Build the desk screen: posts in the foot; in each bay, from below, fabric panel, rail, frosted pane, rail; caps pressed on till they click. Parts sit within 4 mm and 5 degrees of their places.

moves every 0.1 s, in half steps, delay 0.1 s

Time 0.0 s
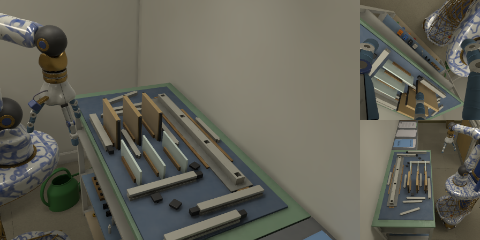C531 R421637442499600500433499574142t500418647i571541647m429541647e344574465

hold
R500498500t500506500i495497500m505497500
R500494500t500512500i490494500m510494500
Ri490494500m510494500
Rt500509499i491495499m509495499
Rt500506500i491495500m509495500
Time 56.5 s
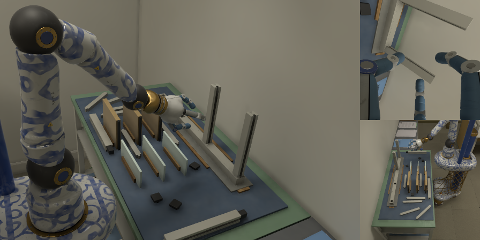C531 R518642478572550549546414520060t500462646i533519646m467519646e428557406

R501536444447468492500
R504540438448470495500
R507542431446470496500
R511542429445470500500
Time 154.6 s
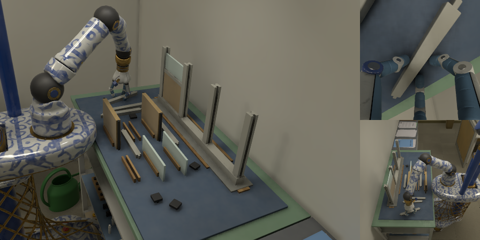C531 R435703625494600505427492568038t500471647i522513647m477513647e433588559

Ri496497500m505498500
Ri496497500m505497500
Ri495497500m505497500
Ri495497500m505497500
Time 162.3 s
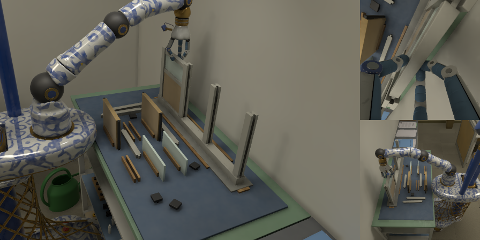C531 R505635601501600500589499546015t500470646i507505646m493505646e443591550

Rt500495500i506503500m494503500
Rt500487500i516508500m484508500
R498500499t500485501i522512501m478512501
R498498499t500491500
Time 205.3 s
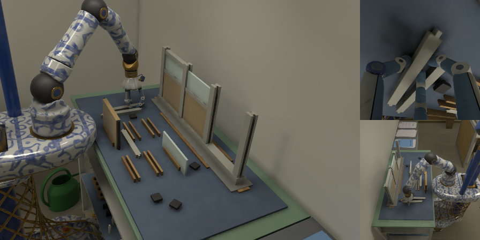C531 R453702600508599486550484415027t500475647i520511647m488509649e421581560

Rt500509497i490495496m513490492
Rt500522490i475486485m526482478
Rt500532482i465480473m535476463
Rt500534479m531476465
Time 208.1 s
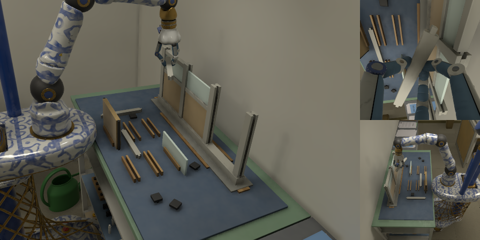C531 R498628565511599501599489499013t500477646i510508642m500508644e420564525

R592478481500468500500e588552504
R581490484500472500500
R567498486500478500500
R547500493501484498500
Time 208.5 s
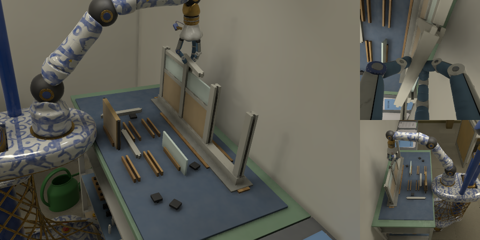C531 R518622560509599504597490524013t500477646i510508642m500508644e439575526

R529502497499490497500
R512500499
hold
hold
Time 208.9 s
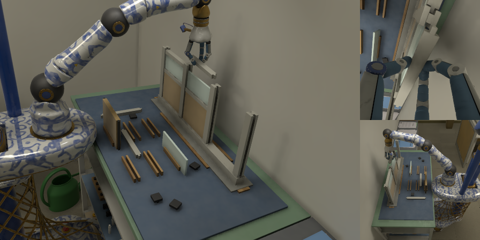C531 R525622559509599505594490532013t500477646i510508642m500508644e446582527

hold
R500510500499498506500
R498518499500496513500
R501520498499496511500
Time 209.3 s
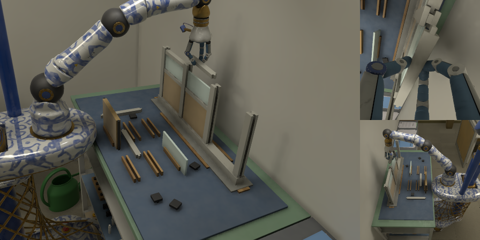C531 R525623559508600505594491532013t500477646i510508642m500508644e447583528

R501514498499498506500
R497510501498500504500
R500512500
R502510496499500502500
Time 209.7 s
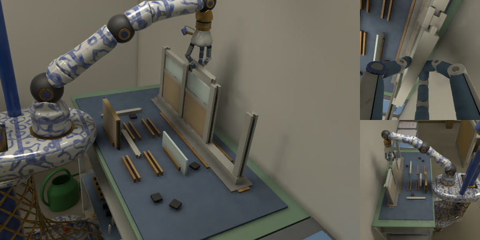C531 R525626559502600504594497534013t500477646i510508642m500508644e451587529

R504508493499500502500
R503510495499500502500
R500510500497500501500
R498508504495500502500
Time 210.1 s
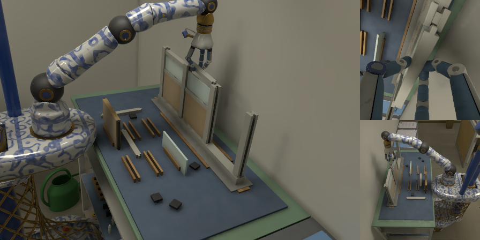C531 R525629558500600503594499534013t500477646i510508642m500508644e452588529

R500508504495500502500
R501506503496500500500
hold
R497498501
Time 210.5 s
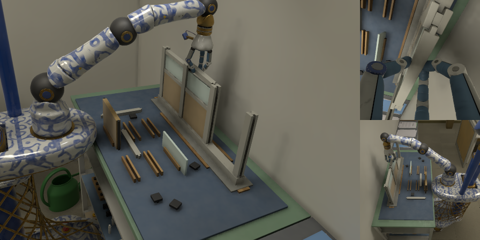C531 R525631559499600500594501534013t500477646i510508642m500508644e452590530

hold
R500500500
R500510500497500501500
R498520499
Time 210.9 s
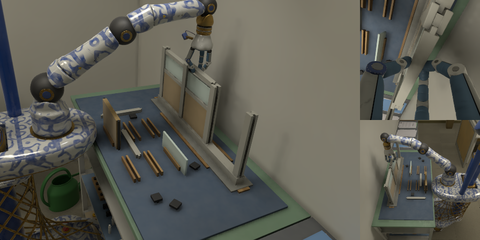C531 R525631559500600500594500534013t500477646i510508642m500508644e452590530

R500518500497500501500
R500510500
hold
R498500499
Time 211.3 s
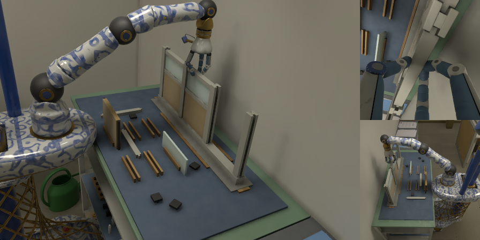C531 R525635559499600498594502534013t500477646i510508642m500508644e452589531

hold
hold
R500502500t500525487i479486484m523482477
R500504500t500509497i492495496m509493494
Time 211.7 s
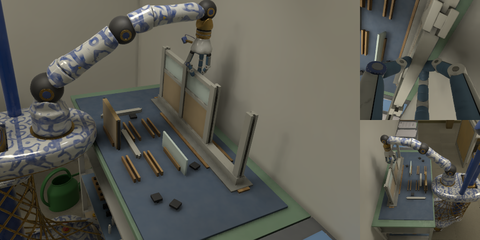C531 R525635559499600498594502534013t500477646i510508642m500508644e452589530

Rt500499500i500500501m499500500
Rt500499500i501501500m499500500
Rt500498500i501501500m498500500
Rt500498499i501501499m499500499
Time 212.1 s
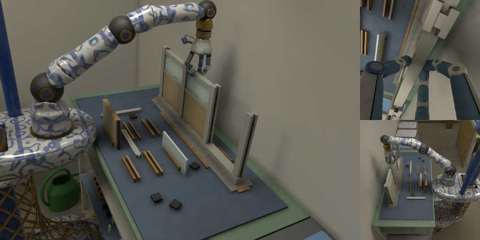C531 R525635559499600498594502534018t500474647i512509643m498510645e452589530

Rt500495500i505503501m493502500
Rt500491499i510504502m481506500
Rt500494500i510504503m474510501
R500498500t500499500m479504501
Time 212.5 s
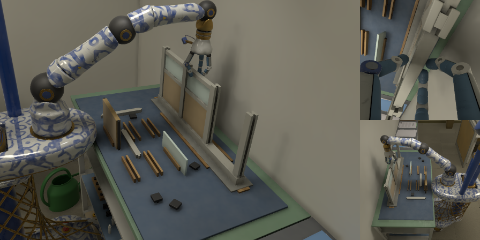C531 R525636559499600498594502534031t500467646i518512644m488513645e452589530

R500488500t500497501i508504502m487503502
R497476501i507504501m494500501
R487468502t500498500i506503501
R476464507t500501500
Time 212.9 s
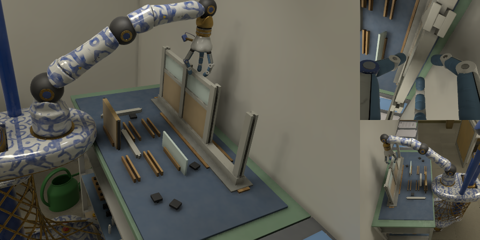C531 R524632559499600498594502534051t500464647i527516646m471517646e452590531

R458462514501498498500i502501500
R441466521
R421480525502498496500
R409498531504496497500
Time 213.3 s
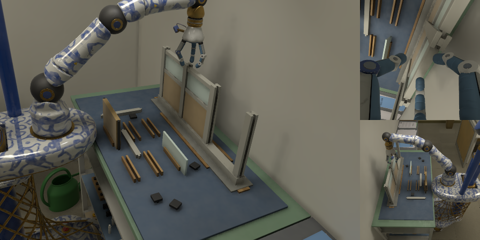C531 R514625563501600498594500535052t500466647i529517646m471517646e444581530

R401510533504496497500
R401520533502498496500
R401528533501498498500
R402534531501496498500
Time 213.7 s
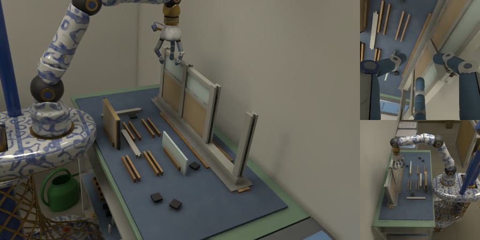C531 R492628570504600500593496537052t500466647i529517646m471517646e424566526

R403538532502496496500
R402538534504496497500
R403538532503496499500
R403538532501496498500
